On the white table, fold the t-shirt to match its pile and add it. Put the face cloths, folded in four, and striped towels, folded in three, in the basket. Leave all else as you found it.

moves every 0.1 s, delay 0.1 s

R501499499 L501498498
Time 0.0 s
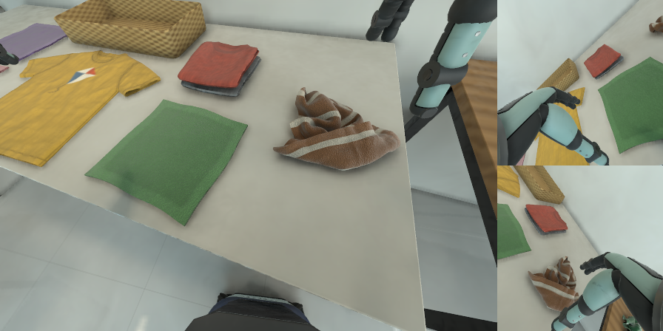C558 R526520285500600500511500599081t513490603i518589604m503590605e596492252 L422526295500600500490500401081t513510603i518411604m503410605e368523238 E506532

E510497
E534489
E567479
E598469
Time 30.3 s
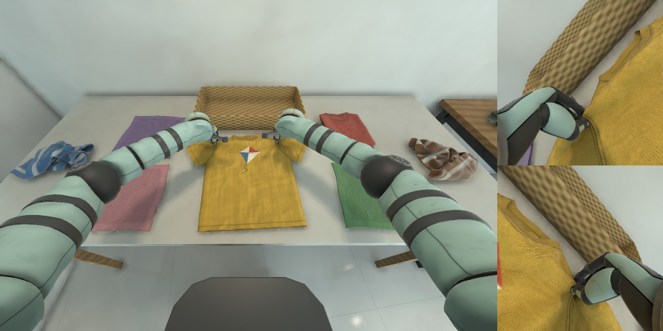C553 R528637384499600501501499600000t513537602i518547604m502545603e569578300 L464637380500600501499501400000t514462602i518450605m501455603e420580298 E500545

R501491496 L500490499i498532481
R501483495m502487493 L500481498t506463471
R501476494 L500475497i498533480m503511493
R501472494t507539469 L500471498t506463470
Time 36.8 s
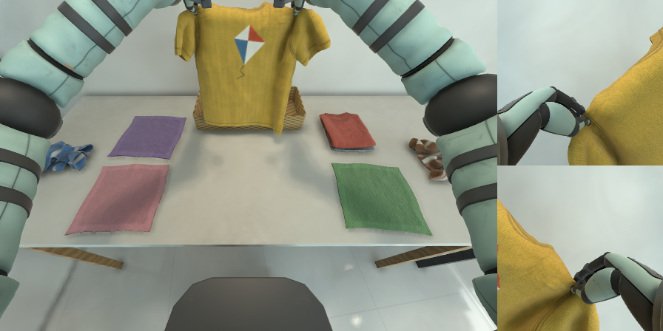C553 R529533396501582557500443582000t514538602i519546605m504545604e578540303 L464534396501582557499557418000t517460602i519450606m504459603e415540303 E500545

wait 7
R500501495 L500501494
R500504490 L500504489
R500508484e511505497 L499507484i497535479m500511493
R500511480 L499510480
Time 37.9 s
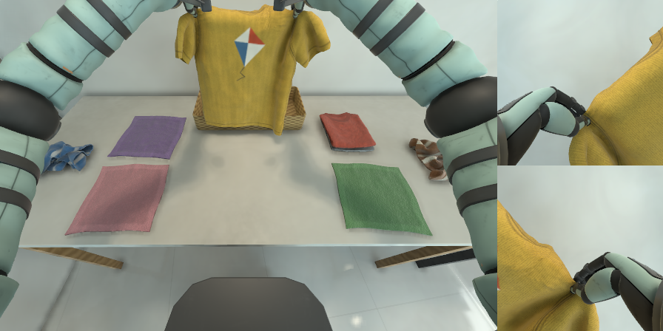C553 R529535393501582557501443582000t514538602i519546605m504545604e581541302 L464535393501582557499557418000t517460602i519450606m504459603e412542302 E500545

R500514477 L500513477i497535478
R500517475 L500516475t505461468
R500518474499500500500 L500518474m501510493
R500518474498500501500 L500518475499500501500i497536477
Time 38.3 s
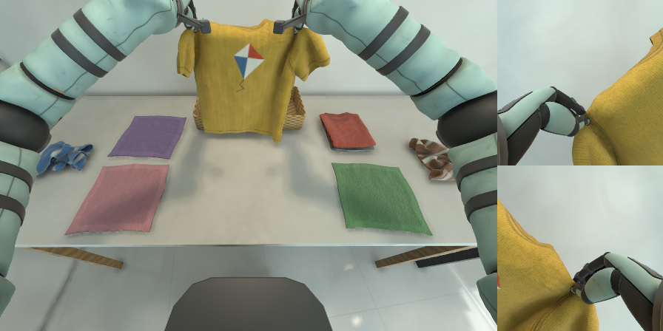C553 R528542383501582557500443582000t514538602i519546605m504545604e588547300 L464542384501582557499557418000t517458602i518449606m504463601e405548299 E500545

R500518475 L500518475498500501500i497537477m500507496e489508494
R500519476498500500500 L500518475498500500500t503466470m500503499e488507493
R500519476 L500519475498500500500
R500519475498500500500 L500520476498500500500i497538477
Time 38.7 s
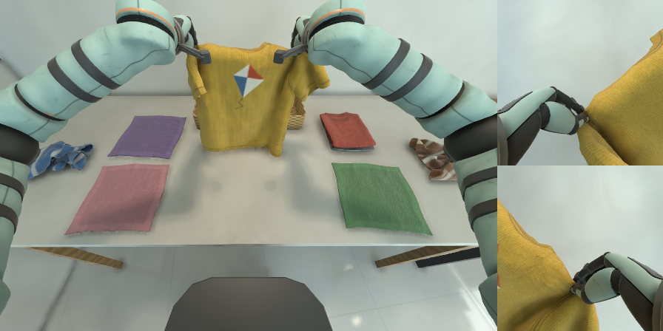C553 R528550374500583555501445583000t514538602i519546605m504545604e592551298 L464550374500583556499556417000t518456601i518448607m504468598e401550296 E500545

R500520476498500500500 L500519476498500500500
R500520476498500500500e509509494 L500519476498500500500
R500520476498500500500 L500520476498500500500t503465470
R500520477498501500500 L500521477498499500500
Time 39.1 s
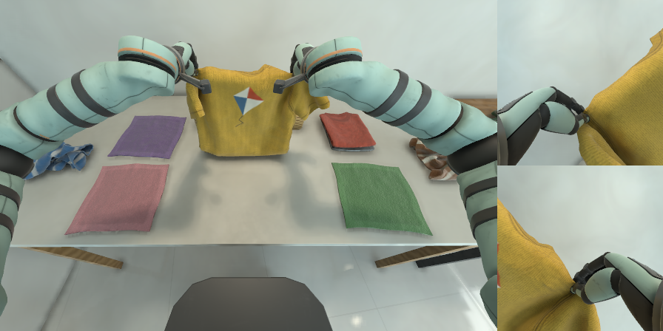C553 R528561362500585553501447585000t514538602i519546605m504545604e597557295 L464560363500584554499554416000t518456601i518448607m504468598e395557292 E500545

R500521477498501499500 L500521477498500500500
R500521477498500499500 L500521477498500500500
R500521478498500500500 L500521478498500500500m500503498e495509494
R500522478498500500500 L500522478498500500500
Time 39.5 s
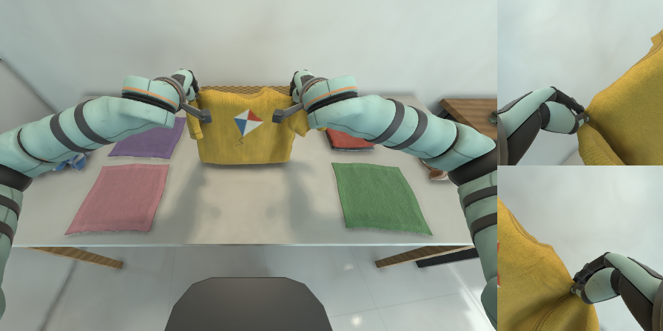C553 R528569354501586552501448586000t514538602i519546605m504545604e599561293 L464569354500585552499552415000t518456601i518448607m504468598e393561290 E500545

R500522478498500500500 L500522478498500500500i497539476
R500522478e504512493 L500522479498500501500
R500520480498500500500 L500520481
R500517483 L500517483499500500500
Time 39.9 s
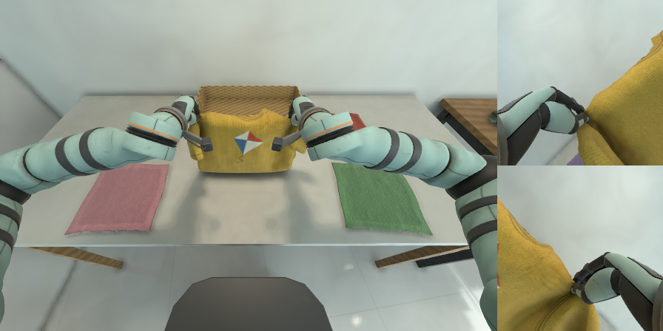C553 R528581343500587549501451587000t514538602i519546605m504545604e601569289 L463581344500587549499549413000t518456601i518448607m504468598e391568286 E500545

R500513487 L500513487
R500508492499500500500 L501509491499500500500
R500504495 L501504495
L500500498499500500500
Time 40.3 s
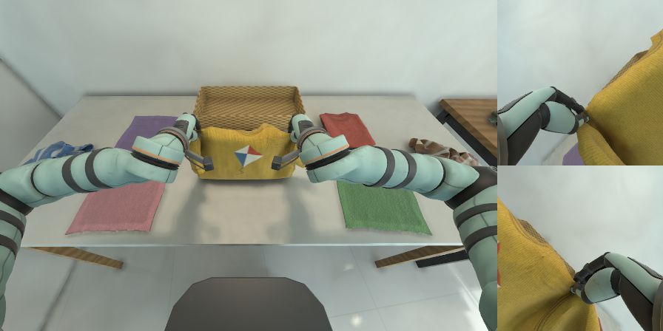C553 R528587339500588548501452588000t514538602i519546605m504545604e601572288 L464586339500587549499549413000t518456601i518448607m504468598e390571285 E500545

hold
hold
hold
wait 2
L500499500
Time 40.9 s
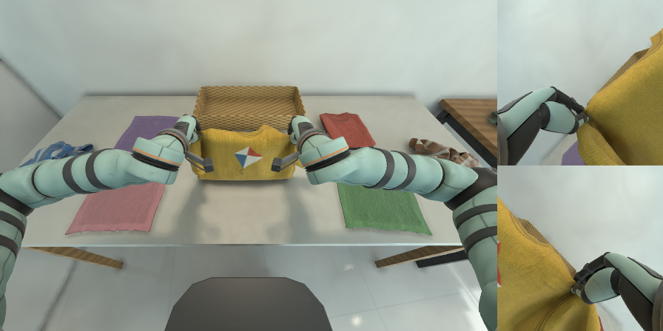C553 R528587339500588548501452588000t514538602i519546605m504545604e601572288 L464587339500588548499548412000t518456601i518448607m504468598e390571284 E500545

R500498499
hold
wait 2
R500494502 L500494501501501500500
R500490505501499500500 L500489505501502500500
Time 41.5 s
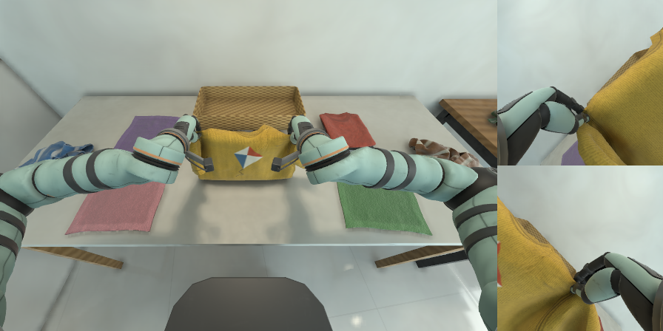C553 R528587339500588548501452588000t514538602i519546605m504545604e601572288 L464587340500588548499548412000t518456601i518448607m504468598e390570285 E500545

R500484509 L500484509501503500500
R501480512501498500500 L500479512501505500500
R501476515502498500500e502481505 L499475515501506500500e494478501
R501473518502498500500 L499473518501506500500
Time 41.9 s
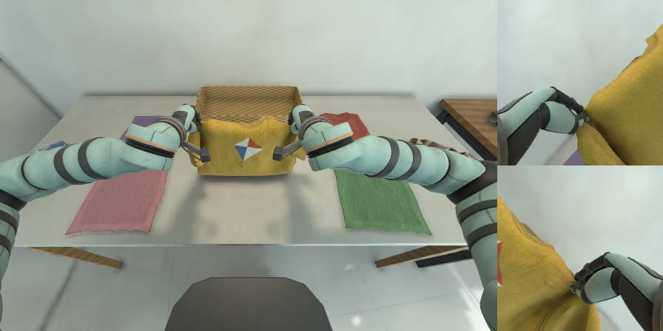C553 R528580344499587549499451587000t514538602i519546605m504545604e602566290 L464580344503587549494549413000t518456601i518448607m504468598e388563285 E500545

R501472519502497500500 L499472519502507499500
R500473519502497500500 L499473519502507499500
R500474520502497500500 L499474520502507500500
R501474521502497501500 L499474520502507500500
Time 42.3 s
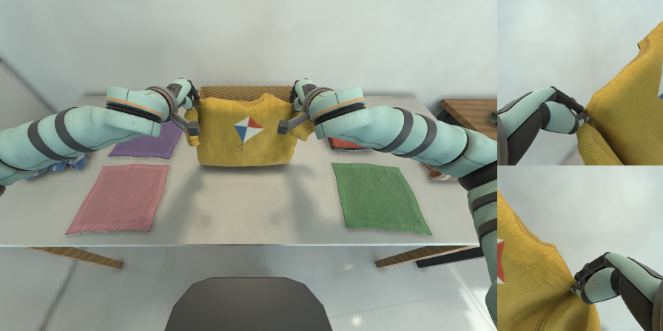C553 R528568353497586551495449586000t514538602i519546605m504545604e601559292 L463568354509586550485551415000t518456601i518447607m504468598e387556286 E500545

R501474521 L500474520501507499500
R501474520502498500500 L500474521501506499500
R501474521502497500500 L499473521502506500500
R501473522502497500500 L499473522502506500500
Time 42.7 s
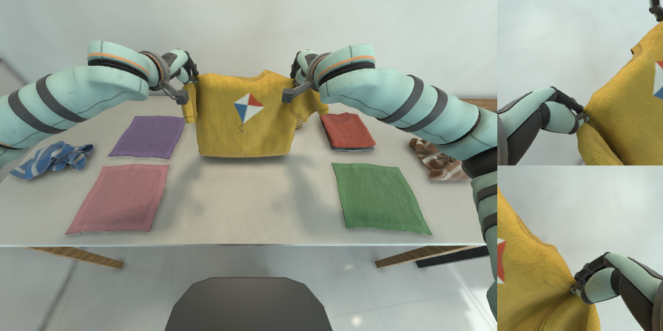C553 R529558363495585552492447585000t514538602i519546605m504545604e599553294 L463558364514585550477552418000t518456601i518447607m504468598e389551288 E500545

R501472521502497500500 L500473522502506499500
R501472522502497501500 L499473522502506499500
R501474523502497501500 L499474523502506499500
R501477523502497500500 L500476524502505499500
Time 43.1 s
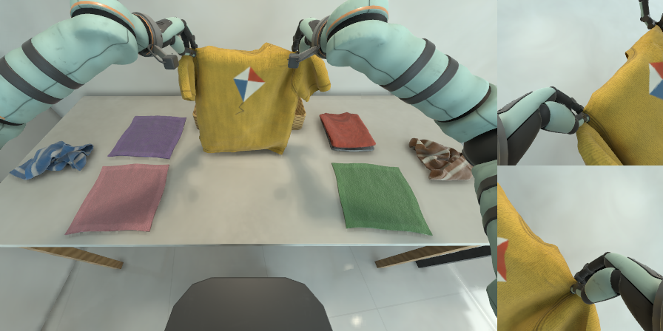C553 R529546374492584554488446583000t514538602i519546605m504545604e595548296 L463546374520584551470554421000t518456601i518447607m504468598e393546291 E500545

R501481524502497500500e489489506 L500480524502505500500
R501484526502497500500 L500484525502506500500
R501488527 L500488527
R500493527501499501500 L500492528501502499500
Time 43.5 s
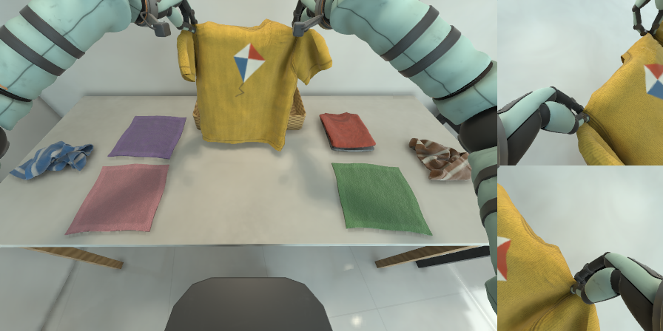C553 R529539386490583555485444582000t514538602i519546605m504545604e590543299 L463539386524583550464556425000t518456601i518447607m504468598e400543296 E500545

R501496526 L500495526501501500500
R501497524501500500500 L500497524
R500498518 L500498518
R500498511 L500498511
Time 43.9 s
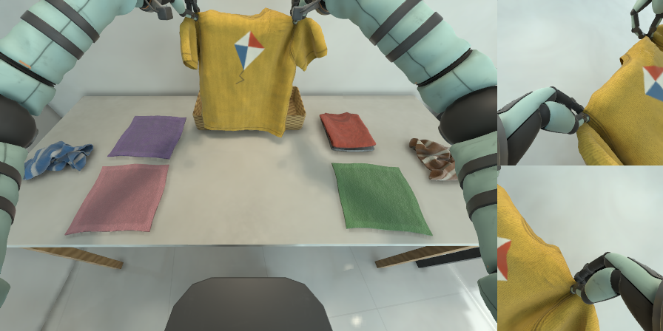C553 R529537397489583555484444581000t514538602i519546605m504545604e582542302 L463537398525583550463556426000t518456601i518447607m504468598e409542300 E500545

R500498504 L500498504
hold
hold
hold
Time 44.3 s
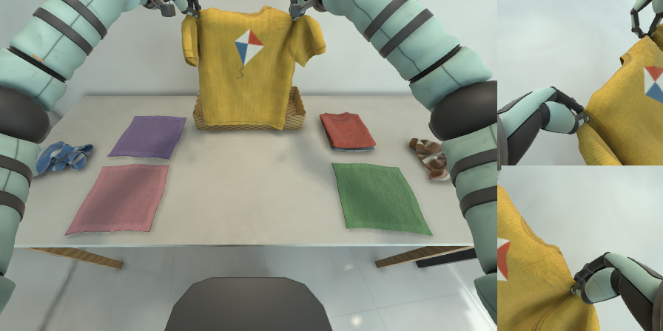C553 R529537400489583555484444581000t514538602i519546605m504545604e581542302 L463537400525583551463556426000t518456601i518447607m504468598e411541301 E500545

R501499499
hold
hold
hold
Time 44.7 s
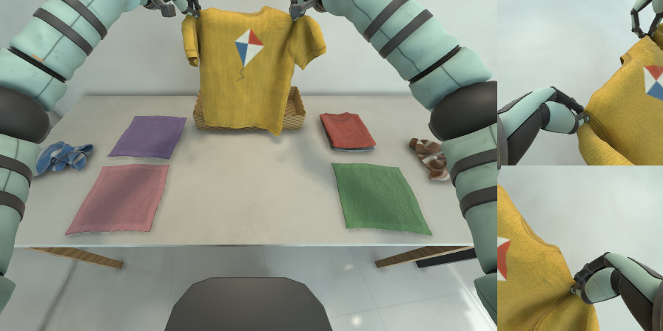C553 R529537400489582555484443581000t514538602i519546605m504545604e581542302 L463537400525583551464556426000t518456601i518447607m504468598e411541301 E500545

L500498498
hold
hold
hold
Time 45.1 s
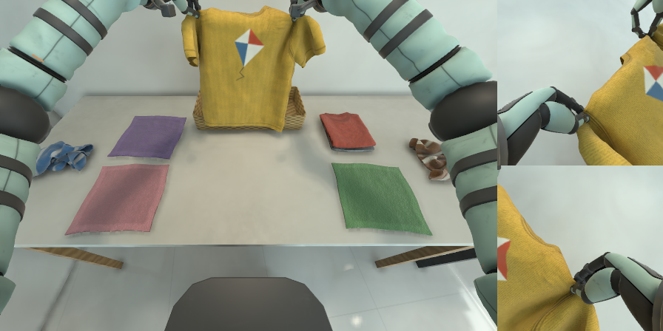C553 R529537400489582556484443581000t514538602i519546605m504545604e581542302 L463537400525583551464556426000t518456601i518447607m504468598e411541301 E500545

hold
hold
hold
hold
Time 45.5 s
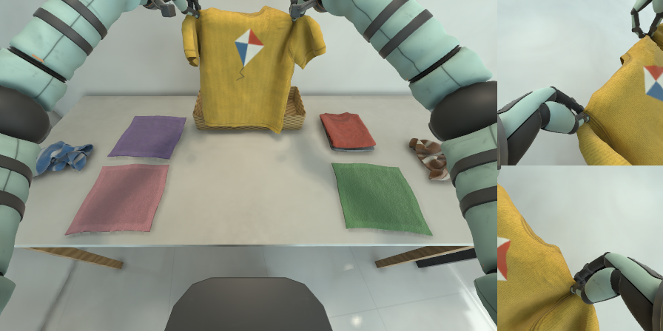C553 R529537400489582556484443581000t514538602i519546605m504545604e581542302 L463537400525583551464556426000t518456601i518447607m504468598e411541301 E500545

R500499498 L500499498
R500502496 L500502496
R500507493 L500507493
R500512489 L500512489
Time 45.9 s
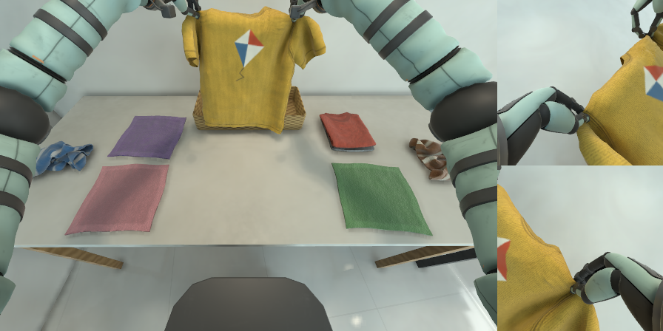C553 R529539399489582556484443581000t514538602i519546605m504545604e582543302 L463538400525582551464557426000t518456601i518447607m504468598e409543300 E500545

R500514485 L500515485e486509494
R500514480 L500514479
R500512475 L500511475
R501509472 L500509471
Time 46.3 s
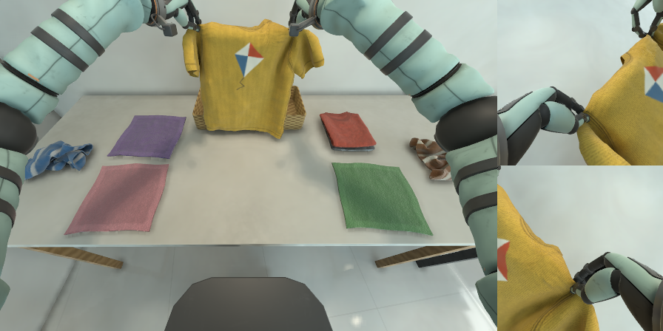C553 R529545392489582556484443581000t514538602i519546605m504545604e589548299 L463545392525582551464557426000t518456601i518447607m504468598e401546296 E500545

R500508469e517506491 L500508468
R500508469 L500509469
R500509471 L500510471
R500511473498500500500 L500511473498500500500
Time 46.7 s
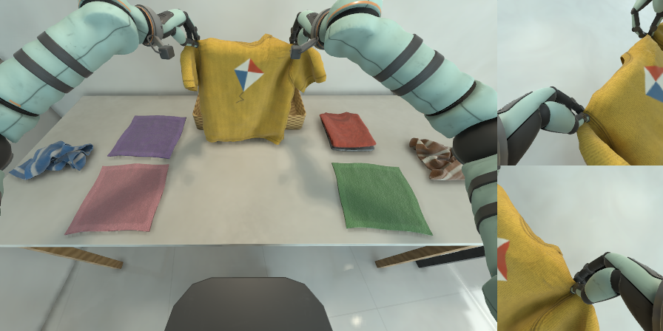C553 R529549381489582556484443581000t514538602i519546605m504545604e595551296 L463549381525582551464557426000t518456601i518447607m504468598e394549292 E500545

R500512474497500499500 L500512474497500501500
R500513475497500499500 L500513474
R499514475 L500513474498501501500
R500514475497500500500 L500514475497501501500
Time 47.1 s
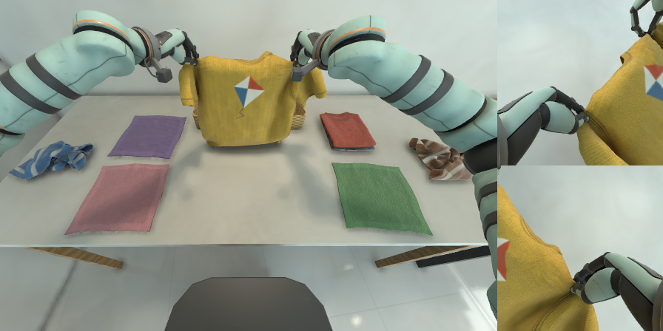C553 R529556368490584553484446582000t514538602i519546605m504545604e601555292 L463556369524584549463555425000t518456601i518447607m504468598e386552285 E500545

R500515475 L500515475497500501500
R499516475497500499500 L500516475498500501500
R499516475497500499500e507504494 L500516476498500501500
R499517476497500499500 L499517476497500501500
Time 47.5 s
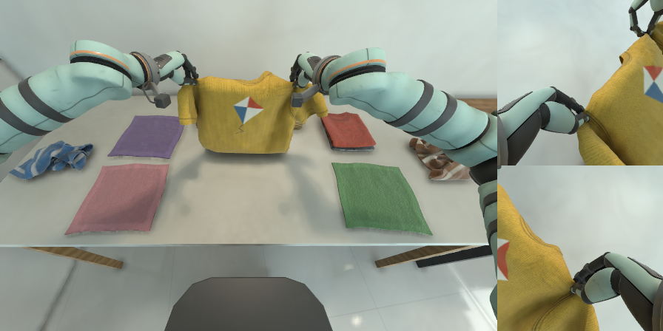C553 R528563358490586550484449584000t514538602i519546605m504545604e604557289 L463563358523586546462552423000t518456601i518447607m504468598e382554280 E500545

R500518477 L499518476
R499518477498500500500 L500518477498501502500
R499519477497500500500 L499519478497501502500
R499520478497500499500 L499520478497500501500
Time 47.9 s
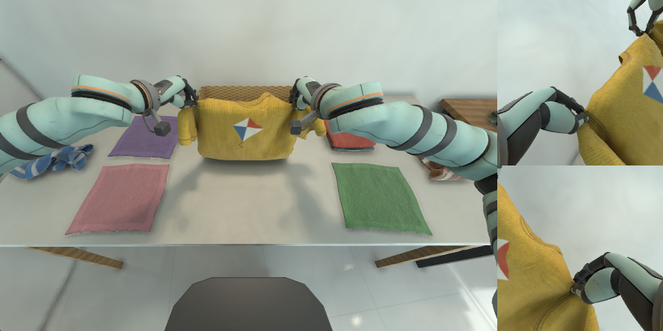C553 R528572348491587548484452586000t514538602i519546605m504545604e607562287 L462572348521588544461548422000t518456601i518447607m504468598e378557275 E500545

R499520478497500499500 L500520478498500501500
R499521478 L499521478498500501500
R499523479498500500500 L499522479498500501500
R498523480497500499500 L499523479498500501500
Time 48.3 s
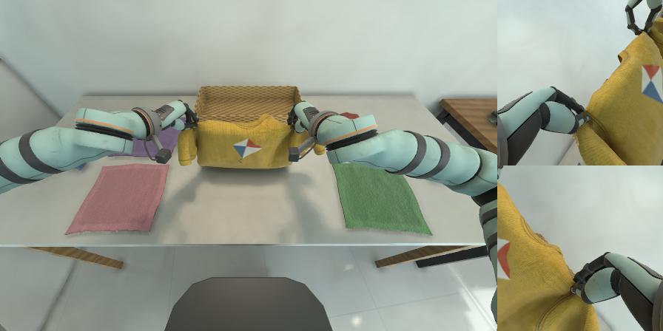C553 R527582338491589545483455588000t514538602i519546605m504545604e608568284 L462582339520589541461545420000t518456601i518447607m504468598e376562271 E500545

R498523480497500499500e501512495 L499524480497500501500
R499525480497500500500 L499524481497500501500
R499525481497500499500 L499524481498500501500e497510491
R499523483 L499523483498501501500
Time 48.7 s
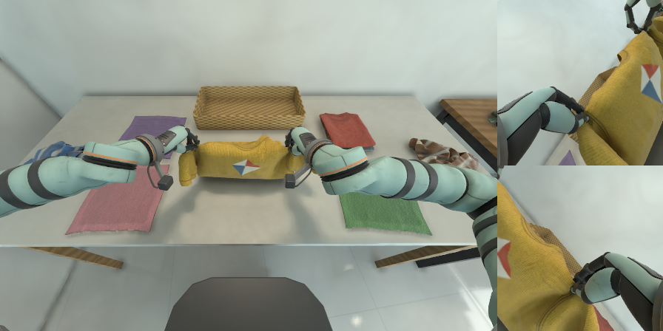C553 R527594330492591541483458589000t514538602i519546605m504545604e608575281 L461594330519591538461542418000t518455601i518447607m504468598e374567266 E500545

R499520486498500500500 L499520486498501501500
R499515490 L499515489499500501500
R499510493 L499510492499500501500
R500504496 L500505496
